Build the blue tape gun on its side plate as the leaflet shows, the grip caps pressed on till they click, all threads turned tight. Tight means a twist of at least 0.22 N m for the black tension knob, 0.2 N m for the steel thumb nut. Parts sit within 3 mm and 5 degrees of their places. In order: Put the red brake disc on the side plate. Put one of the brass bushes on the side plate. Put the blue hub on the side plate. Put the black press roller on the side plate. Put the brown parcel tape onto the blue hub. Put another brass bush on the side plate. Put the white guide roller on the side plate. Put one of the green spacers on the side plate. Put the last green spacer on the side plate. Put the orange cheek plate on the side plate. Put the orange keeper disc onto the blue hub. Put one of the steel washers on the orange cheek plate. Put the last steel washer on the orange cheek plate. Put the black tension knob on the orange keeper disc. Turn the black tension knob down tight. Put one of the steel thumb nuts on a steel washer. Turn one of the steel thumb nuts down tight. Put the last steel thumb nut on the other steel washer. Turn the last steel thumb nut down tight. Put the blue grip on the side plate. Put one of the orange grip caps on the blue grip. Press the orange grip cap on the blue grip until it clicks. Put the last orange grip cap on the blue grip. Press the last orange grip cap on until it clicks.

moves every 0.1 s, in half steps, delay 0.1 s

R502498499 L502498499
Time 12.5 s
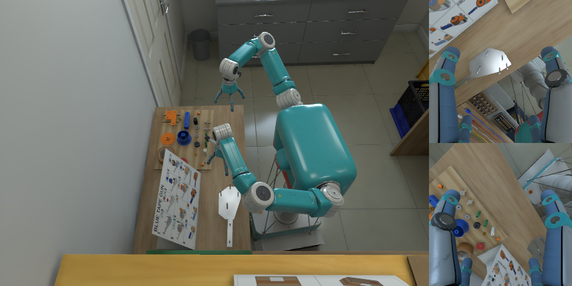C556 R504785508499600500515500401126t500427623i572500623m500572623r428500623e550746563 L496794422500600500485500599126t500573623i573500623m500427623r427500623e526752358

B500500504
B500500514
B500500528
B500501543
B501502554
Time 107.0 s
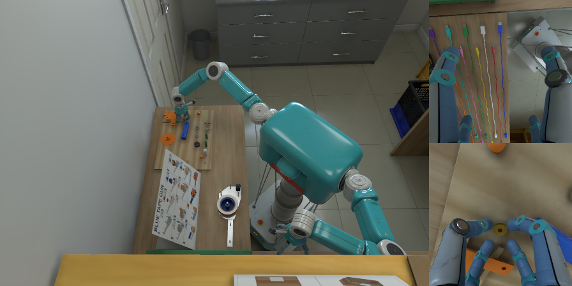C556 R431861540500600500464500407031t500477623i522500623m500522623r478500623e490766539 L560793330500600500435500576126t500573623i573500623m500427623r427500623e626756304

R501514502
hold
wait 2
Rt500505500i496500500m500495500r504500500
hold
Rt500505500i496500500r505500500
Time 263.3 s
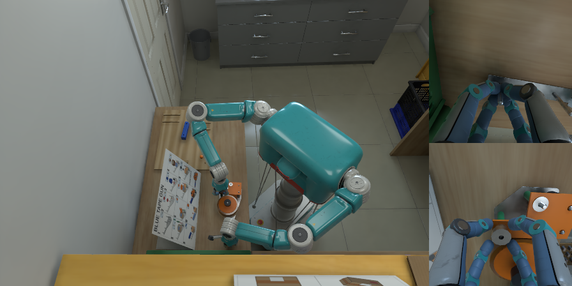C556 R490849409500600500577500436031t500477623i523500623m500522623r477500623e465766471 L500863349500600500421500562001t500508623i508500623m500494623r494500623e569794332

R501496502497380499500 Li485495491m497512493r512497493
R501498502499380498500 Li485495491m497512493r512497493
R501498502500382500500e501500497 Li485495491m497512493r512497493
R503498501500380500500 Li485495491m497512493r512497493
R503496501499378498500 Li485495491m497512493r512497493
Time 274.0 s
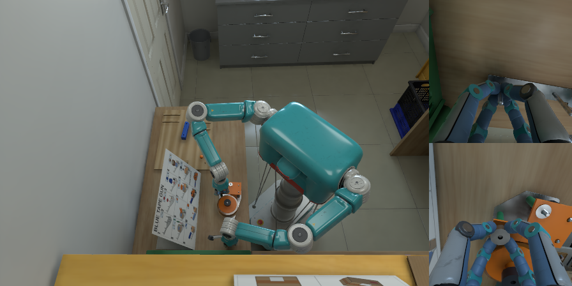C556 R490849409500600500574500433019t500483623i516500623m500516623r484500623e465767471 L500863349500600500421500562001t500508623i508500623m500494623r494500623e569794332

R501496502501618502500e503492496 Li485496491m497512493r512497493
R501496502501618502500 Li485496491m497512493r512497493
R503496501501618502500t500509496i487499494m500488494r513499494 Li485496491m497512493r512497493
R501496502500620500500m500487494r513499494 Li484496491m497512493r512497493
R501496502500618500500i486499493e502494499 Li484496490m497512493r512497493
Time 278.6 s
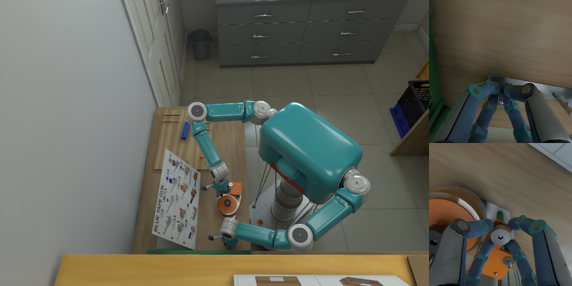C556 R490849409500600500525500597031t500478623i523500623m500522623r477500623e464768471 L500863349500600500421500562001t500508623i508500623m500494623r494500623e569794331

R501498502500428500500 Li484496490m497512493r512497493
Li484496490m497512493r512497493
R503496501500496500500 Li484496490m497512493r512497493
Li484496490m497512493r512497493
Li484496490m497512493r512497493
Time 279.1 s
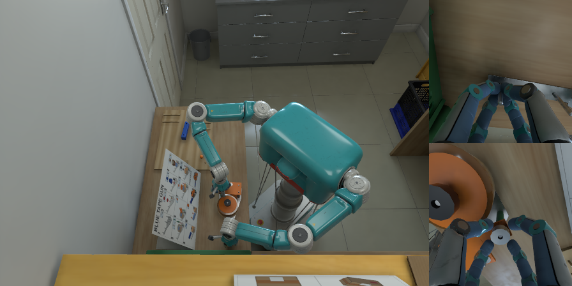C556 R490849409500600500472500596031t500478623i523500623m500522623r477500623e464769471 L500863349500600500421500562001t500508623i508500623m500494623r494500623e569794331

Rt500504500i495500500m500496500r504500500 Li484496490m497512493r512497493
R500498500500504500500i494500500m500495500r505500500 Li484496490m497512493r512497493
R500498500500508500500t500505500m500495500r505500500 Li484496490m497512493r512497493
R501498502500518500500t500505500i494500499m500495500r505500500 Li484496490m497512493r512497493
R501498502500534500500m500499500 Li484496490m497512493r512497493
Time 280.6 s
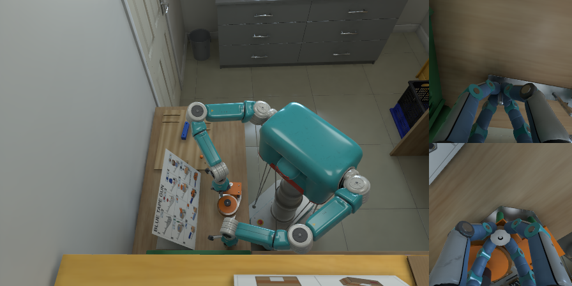C556 R490850409500600500600500493019t500484622i516500623m500516623r484500623e465768471 L500863349500600500421500562001t500508623i508500623m500494623r494500623e569794331

R501496502501618502500 Li484496490m497512493r512497493
R501496502501616502500e502492499 Li484496490m497512493r512497493
R501496502501618502500 Li484496490m497512493r512497493
R501494502501618502500 Li484496490m497512493r512497493
R501496502500618500500 Li484496490m497512493r512497493
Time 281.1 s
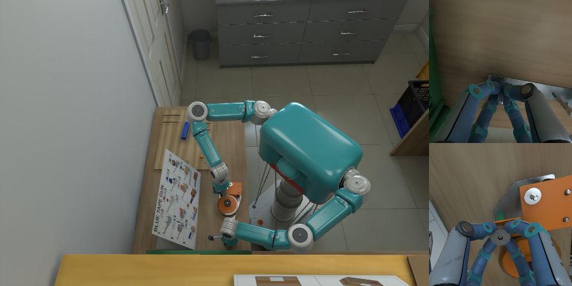C556 R490850409500600501539501408019t500484622i516500623m500516623r484500623e465766470 L500863349500600500421500562001t500508623i508500623m500494623r494500623e569794331

R501496502500618500500e502494499 Li484496490m497512493r512497493
R503496501501618502500 Li484496490m497512493r512497493
R503496501501618502500 Li484496490m497512493r512497493
R501496502501618502500 Li484496490m497512493r512497493
R501496502501618502500e503492496 Li484496491m497512493r512497493
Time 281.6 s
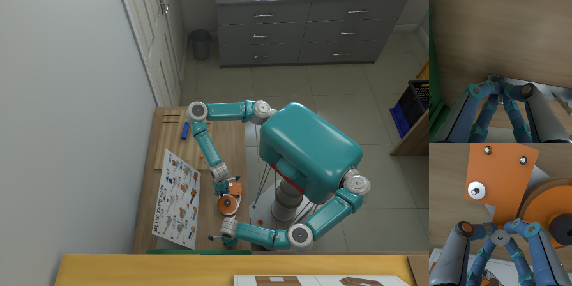C556 R490850409500600500436500424019t500484622i516500623m500516623r484500623e465765470 L500863349500600500421500562001t500508623i508500623m500494623r494500623e569794331

R501496502501618502500 Li484496491m497512493r512497493
R501496502501618502500 Li484496490m497512493r512497493
R501496502501618502500e503492496 Li484496490m497512493r512497493
R501496502501618502500 Li484496490m497512493r512497493
R503496501501618502500 Li484496490m497512493r512497493
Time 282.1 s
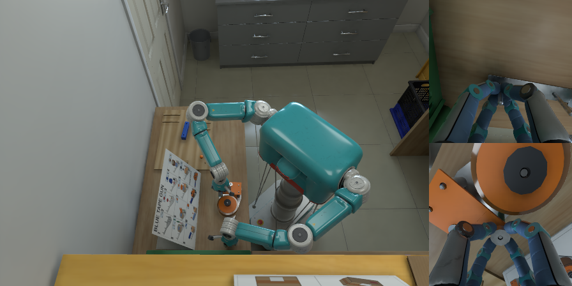C556 R490850409500600501403500522019t500484622i516500623m500516623r484500623e466764469 L500863349500600500421500562001t500508623i508500623m500494623r494500623e569794331

R501496502499610503500 Li484496490m497512493r512497493
R501494502498570501500 Li484496490m497512493r512497493
R501494502500526500500 Li484496490m497512493r512497493
Li485496491m497512493r512497493
Li485496491m497512493r512497493
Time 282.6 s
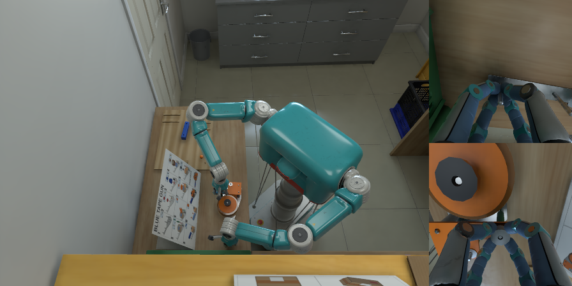C556 R490850409500600500435500576019t500484622i516500623m500516623r484500623e466763469 L500863349500600500421500562001t500508623i508500623m500494623r494500623e569794331

R503496501500498500500t500507497i488500495m500489495r512500494 Li485496491m497512493r512497493
R503496501500494500500t500503499i496500498m500496498r504500498e503492496 Li484496490m497512493r512497493
R503494501500482500500t500499500i501500500m500501500r499500500 Li484496490m497512493r512497493
R503496501500444500500t500498500i502500500m500502500r498500500 Li484496490m497512493r512497493
R501496502499404498500t500497500i503500500m500503500r497500500 Li485496491m497512493r512497493
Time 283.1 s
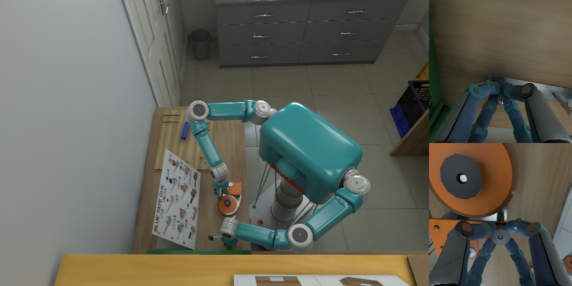C556 R490850409500600501427500568022t500482623i518500623m500518623r482500623e466762469 L500863349500600500421500562001t500508623i508500623m500494623r494500623e569794331

R501496502499386498500t500497500i503500500m500503500r497500500 Li484496491m497512493r512497493
R501498502499384498500t500497500r497500500e498506501 Li484496490m497512493r512497493
R503498501499382498500t500499500i503500500 Li484496490m497512493r512497493
R503498501499382498500t500499500m500501500 Li484496490m497512493r512497493
R501498502500382500500t500499500m500501500r499500500e500500500 Li484496490m497512493r512497493
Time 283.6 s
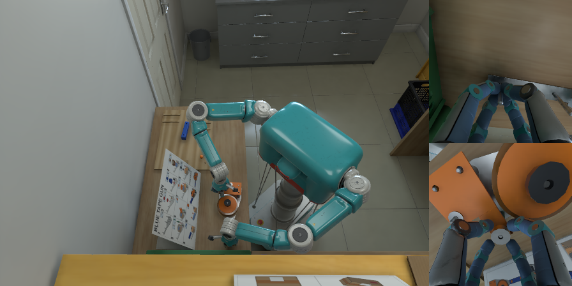C556 R490849409501600500405501470029t500479623i521500623m500521623r478500623e466764470 L500863349500600500421500562001t500508623i508500623m500494623r494500623e569793332

R500496500500382500500m500501500 Li484496490m497512493r512497493
R502496499499382498500m500501500 Li484496490m497512493r512497493
R501498502499382498500 Li484496490m497512493r512497493
R501498502499382498500e500500500 Li484496490m497512493r512497493
R503498501499382498500 Li484496490m497512493r512497493
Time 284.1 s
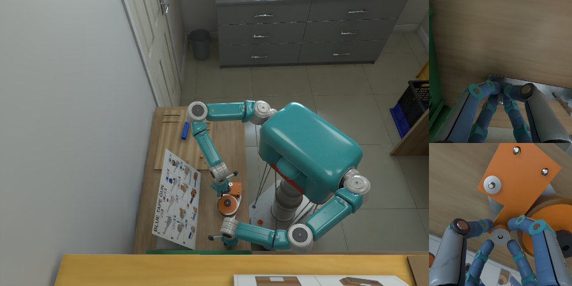C556 R490850409500600500482500402031t500478623i523500623m500522623r478500623e465766470 L500863349500600500421500562001t500508623i508500623m500494623r494500623e569794331

R502496499499382498500 Li484496490m497512493r512497493
R501498502500382500500 Li484496490m497512493r512497493
R501498502498382501500e500500500 Li484496490m497512493r512497493
R503496501499384498500 Li484496490m497512493r512497493
R501496502499382498500 Li484496490m497512493r512497493
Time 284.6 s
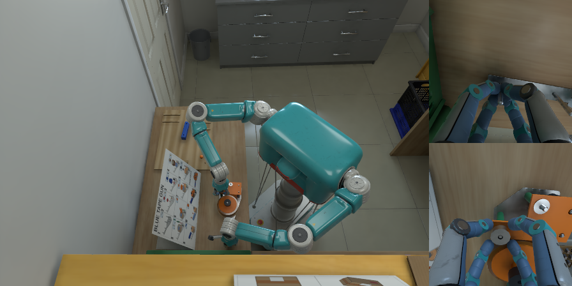C556 R490850409500600500579500439031t500478623i523500623m500522623r478500623e465767470 L500863349500600500421500562001t500508623i508500623m500494623r494500623e569794331

R501498502499382498500 Li484496490m497512493r512497493
R501498502500382500500e500498500 Li484496490m497512493r512497493
R503496501500384500500 Li484496490m497512493r512497493
R503496501499384498500 Li484496490m497512493r512497493
R501498502499382498500 Li484496490m497512493r512497493
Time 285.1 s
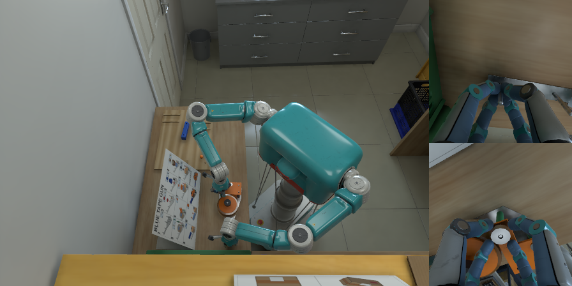C556 R490849409500600501591500542031t500478623i523500623m500522623r478500623e465767471 L500863349500600500421500562001t500508623i508500623m500494623r494500623e569794331

R501498502499382498500e500500500 Li484496490m497512493r512497493
R503496501499382498500 Li484496490m497512493r512497493
R502496499499384498500 Li484496490m497512493r512497493
R501498502497390499500 Li484496490m497512493r512497493
R501498502498430501500e500498500 Li484496490m497512493r512497493
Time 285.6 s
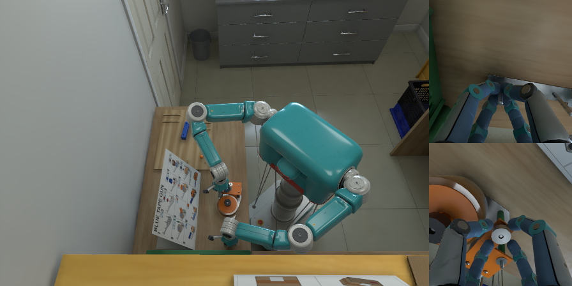C556 R490849409501600500505499600031t500478623i523500623m500522623r478500623e464769471 L500863349500600500421500562001t500508623i508500623m500494623r494500623e569794331

R501498502500474500500 Li484496490m497512493r512497493
Li484496490m497512493r512497493
R501498502 Li484496490m497512493r512497493
Rt500504500i495500500m500496500r504500500 Li484496490m497512493r512497493
R502496499500504500500i494500500m500495500r505500500 Li484496490m497512493r512497493
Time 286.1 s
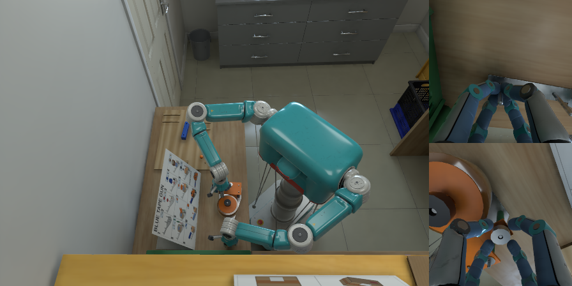C556 R490850409501600500484500599031t500478623i523500623m500522623r478500623e464768471 L500863349500600500421500562001t500508623i508500623m500494623r494500623e569794332

R503496501500508500500t500504500m500495500r505500500 Li484496490m497512493r512497493
R501496502501518502500t500504500i494500500m500495500r505500500 Li484496490m497512493r512497493
R501498502501534502500t500504500i499500499m500494500r505500500 Li484496490m497512493r512497493
R501498502500566500500t500501500i497500499m500498499r502500499 Li484496490m497512493r512497493
R501498502498596501500t500513493i479500488m500480488r521500488 Li484496490m497512493r512497493
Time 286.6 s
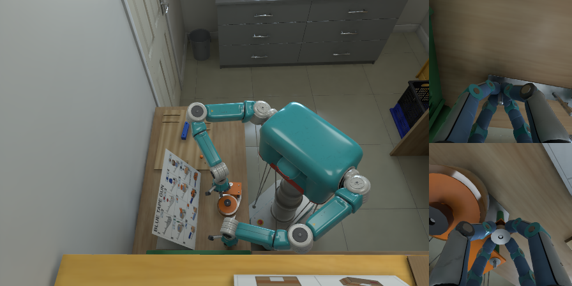C556 R490849409500600501505499600021t500483623i518500624m500518624r483500624e464768471 L500863349500600500421500562001t500508623i508500623m500494623r494500623e569794332

R501498502501608502500t500525483i463500472m500465472r535500472e501496497 Li484496491m497512493r512497493
R503498501501612502500t500532474i457500458m500458459r542500458 Li484496490m497512493r512497493
R502496499501612502500t500530475i459500460m500459461r541500460 Li484496490m497512493r512497493
R503494501501612502500t500530476e503492496 Li484496490m497512493r512497493
R501494502501612502500t500529477 Li484496490m497512493r512497493
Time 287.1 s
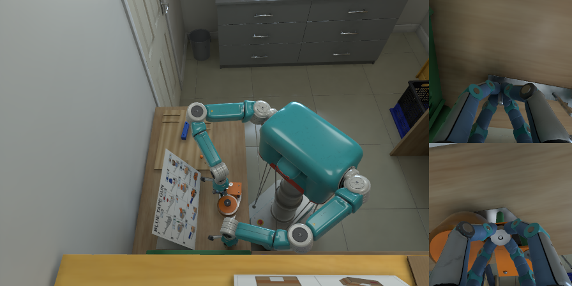C556 R490850409500600500587499549017t500485622i515500622m500515622r485500622e464768471 L500863349500600500421500562001t500508623i508500623m500494623r494500623e569793332

R503494501501612502500 Li484496490m497512493r512497493
R501494502498612501500 Li484496490m497512493r512497493
R501496502499612503500e502490499 Li484496490m497512493r512497493
R502494499501610502500 Li484496490m497512493r512497493
R502494499501612502500 Li484496490m497512493r512497493
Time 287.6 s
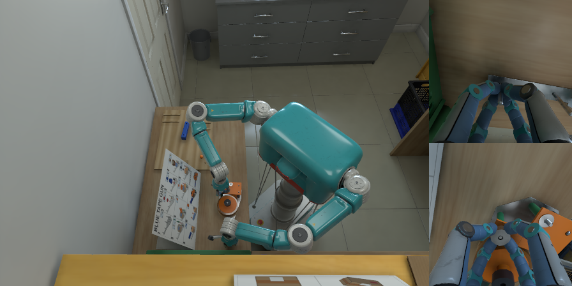C556 R490850409500600500586500450017t500485622i515500622m500515622r485500622e465767471 L500863349500600500421500562001t500508623i508500623m500494623r494500623e569794331

R503494501500612500500 Li484496490m497512493r512497493
R501494502500612500500e502494499 Li484496490m497512493r512497493
R501496502501612502500 Li484496490m497512493r512497493
R503494501501612502500 Li484496490m497512493r512497493
R503494501501612502500e503492496 Li484496490m497512493r512497493
